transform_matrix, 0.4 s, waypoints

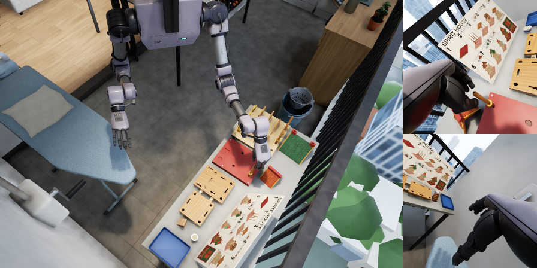R 419 -301 260, 39 -10 -91, 92 9 39, 96, tips 15 -12 123, 26 105 124, 5 106 125, -16 106 122, -40 102 103. L 647 311 167, 3 -2 -100, -100 0 -3, 23, tips 15 -28 124, 22 -66 126, 5 -66 125, -11 -40 66, -27 -38 60. Base. Camera 1116 -177 1381, -49 18 -85, 26 96 6
right matrix: -0.043 0.918 0.394 0.419 0.991 0.089 -0.100 -0.301 -0.127 0.386 -0.914 0.260; gripper: 0.096; thumb: 0.015 -0.012 0.123; index: 0.026 0.105 0.124; middle: 0.005 0.106 0.125; ring: -0.016 0.106 0.122; little: -0.040 0.102 0.103
left matrix: 0.001 -1.000 0.029 0.647 -1.000 -0.001 -0.018 0.311 0.018 -0.029 -0.999 0.167; gripper: 0.023; thumb: 0.015 -0.028 0.124; index: 0.022 -0.066 0.126; middle: 0.005 -0.066 0.125; ring: -0.011 -0.040 0.066; little: -0.027 -0.038 0.060
base: 0.000 0.000 0.000

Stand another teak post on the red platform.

right matrix: -0.043 0.918 0.394 0.418 0.991 0.089 -0.100 -0.301 -0.127 0.386 -0.914 0.260
left matrix: 0.079 -0.997 0.015 0.565 -0.997 -0.080 -0.008 0.430 0.010 -0.014 -1.000 0.186; index: 0.022 -0.067 0.126; ring: -0.011 -0.040 0.067
